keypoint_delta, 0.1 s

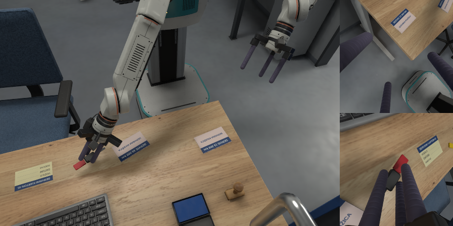R -289 773 387, -50 76 -42, -58 -65 -49, 31. L 334 647 669, -40 77 -50, -92 -32 24, 116. Camera 832, 0 80 60, 100 0 0

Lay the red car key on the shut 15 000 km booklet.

R501499501497495496507506503 L500500500
